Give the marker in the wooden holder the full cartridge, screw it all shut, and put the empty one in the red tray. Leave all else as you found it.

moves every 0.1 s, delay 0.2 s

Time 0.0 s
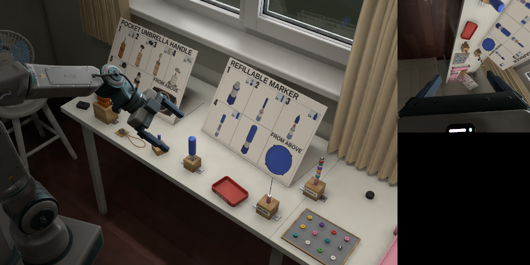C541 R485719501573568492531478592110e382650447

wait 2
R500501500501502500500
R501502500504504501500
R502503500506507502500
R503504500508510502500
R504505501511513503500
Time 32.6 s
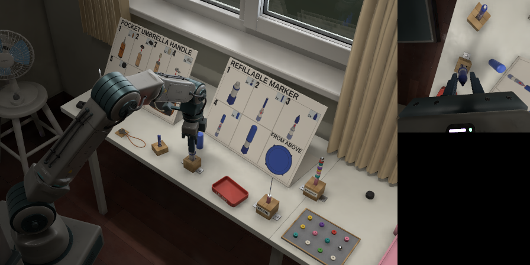C541 R496777549500600500531500595030e451677486

R500500500500563500500
R500499500500563500500
R500499500500563500500
R500500500500563500500
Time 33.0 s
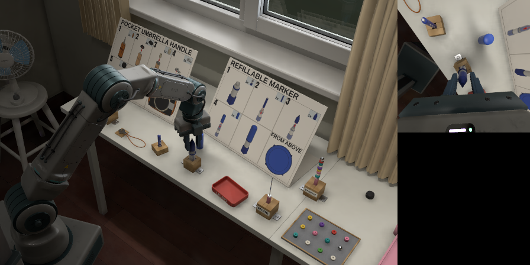C541 R496777549500600500597500524030e444674493

R500500500500563500500
R500500500501563500500
R500500500501563500500
R500500500500563500500
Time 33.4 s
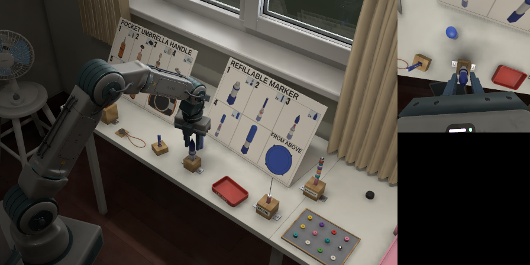C541 R496777549500600500586500448030e440674497

R499500500500563500500
R500500500500563500500
R500500500501562500500
R500500500501562500500
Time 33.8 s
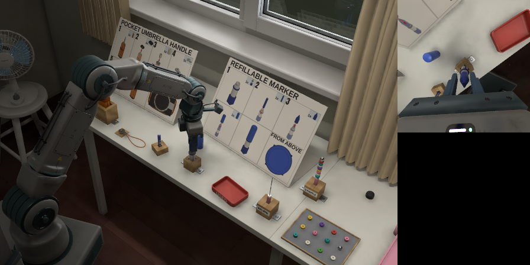C541 R496777549500600500501500400030e434675504

R500500500501563500500
R500500500500563500500
R500500500500563501500
R499500500501563500500
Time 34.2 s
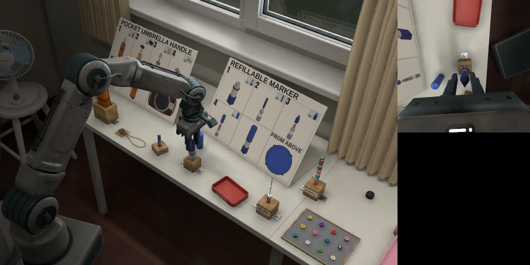C541 R496777549500600500430500428030e430676508

R500500500501563500500
R500500500500558500500
R500500500500538500500
R500500500500515500500
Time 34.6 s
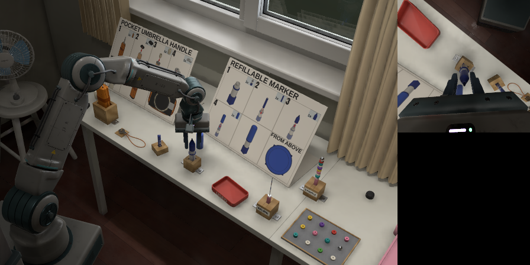C541 R496777549500600500400500510030e425678515

hold
hold
R500500500500475500487
R500500500500450500500
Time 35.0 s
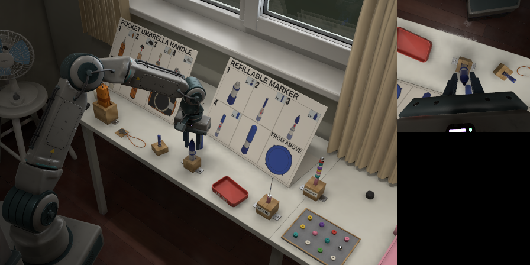C541 R496777549500600500405500532030e424679517

R501499500500438500500
R501499500500437499494
R501499500500436499500
R502499500500436499500
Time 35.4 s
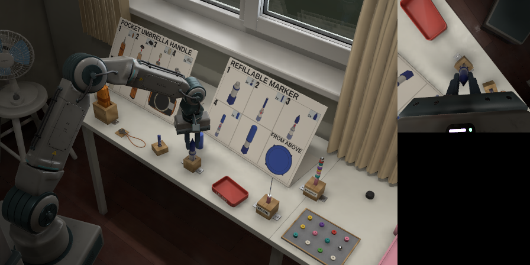C541 R496777549499600500410499456020e428677512

R502499500500437499500
R503499501500437499500
R502499501500437499500
R502499501501437499500
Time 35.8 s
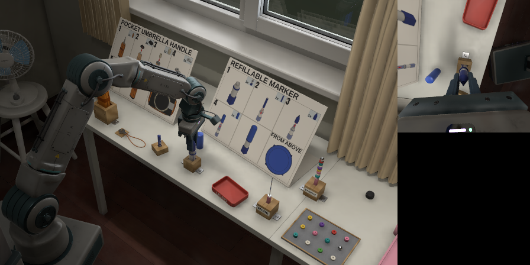C541 R496777549499600499479499402020e433675506

R502499501501437499500
R502499502500436499500
R502499502500436499500e514499484
R502499502500437500500
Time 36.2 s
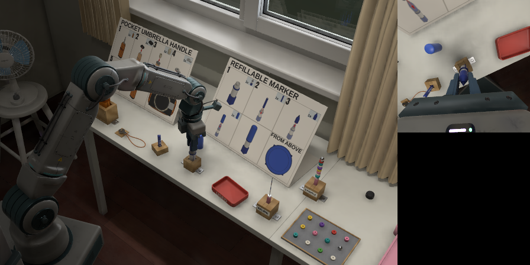C541 R496777549500600499563500423020e437674500

R502499502500437500500
R501499502500437499500
R501499502501437499500
R501499502500437499500
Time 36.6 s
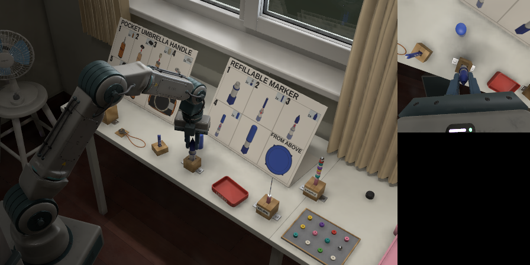C541 R496777549499600499600501501020e443674494

R501499502500436499500
R501499502500436499500
R501499502501437500500
R501499502501437500500
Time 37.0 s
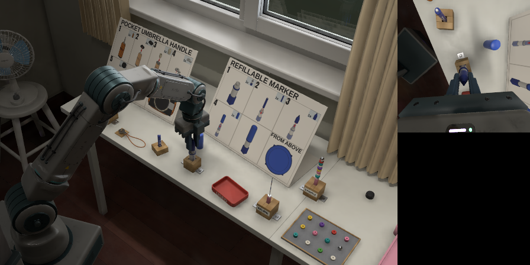C541 R496776549500600499570501572020e446675490

R500499501500437500500
R500499501500441500500
R500495501500462500500
R500492500501485500500
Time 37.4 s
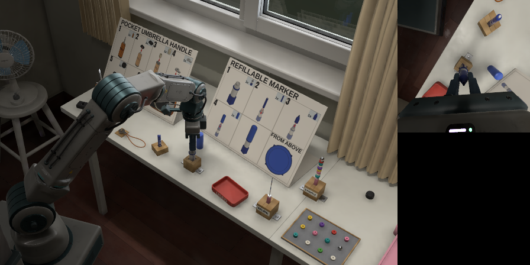C541 R496776549500600499488501599020e451677485

R499493500
R499497499500500500500
R500500500
hold
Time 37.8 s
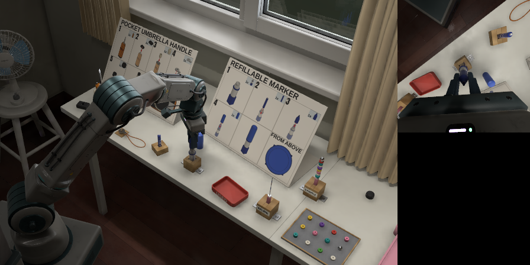C541 R496774549500600500465500594020e453677482

R500498500500501500500
R500487500500509500500
R502476500500520500500
R511474501500534500500
R522481503500546500500
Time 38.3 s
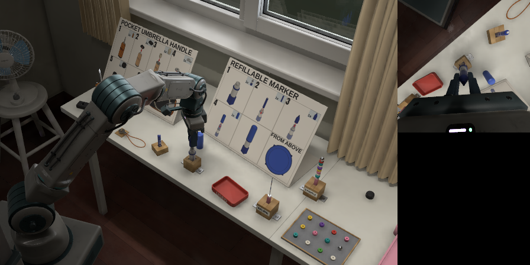C541 R496769549500600500478500598020e450675482

R533491505500552500500
R538499505500553500500
R538506504501553500500
R534511504501553499500
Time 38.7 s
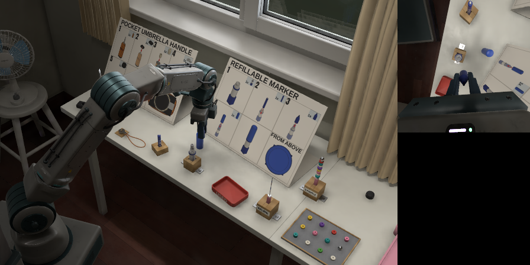C541 R506764551500600500537500593020e450677486

R527519503500553499500
R520528503500553500500
R511538501500554500500
R504545501501553499500
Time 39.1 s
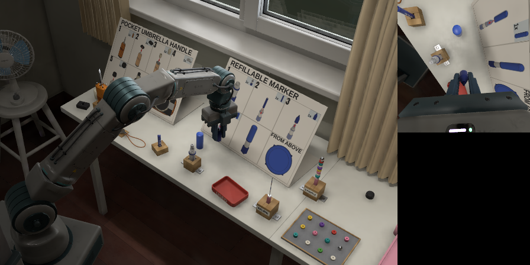C541 R519770552500600500591500542020e456686494

R501548500501552499500
R500546500500549500500
R500537500500535500500
R500527500500519500500e504511505
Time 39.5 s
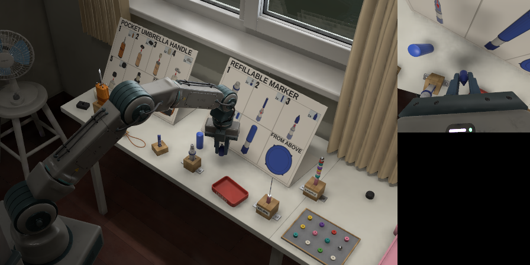C541 R521790552500600500592500461020e458695503

R500513499501508500500e504505500
Re502501499
R500501500
hold
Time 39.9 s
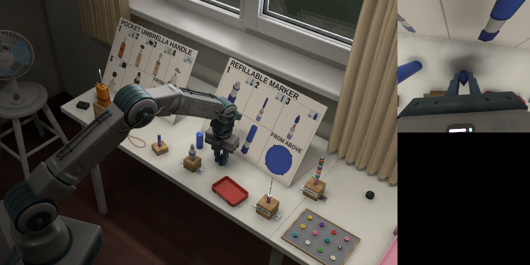C541 R521797552500600500583500445020e459698504

R500501500500500500520
R500500500
R500499500
hold
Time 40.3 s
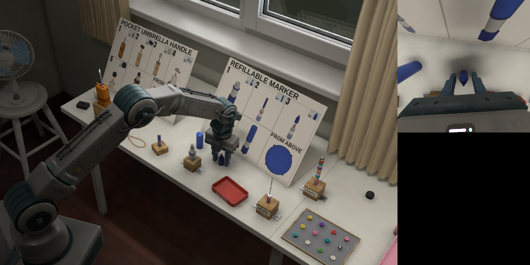C541 R521798552500600500583500445040e459698504

R500497500
R500488500
R500475500500500499500
R500462500502502498500
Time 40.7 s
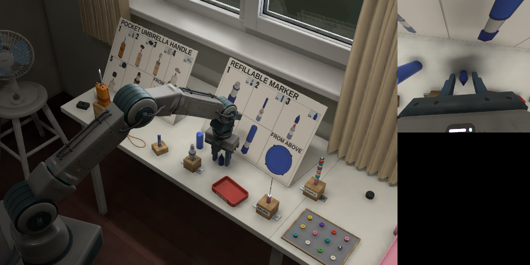C541 R521796552500600500583500445040e459697504

R500454501504504497500
R501450501506505495500
R499450500507507494500
R490455495509509493500
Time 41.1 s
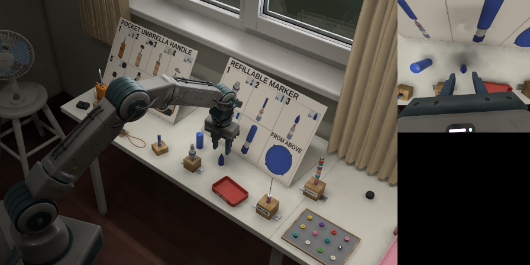C541 R521778553505600505581499441040e453687500

R479463488510510492500
R469479482510509491500
R464493479509508492500
R467502481507507494500
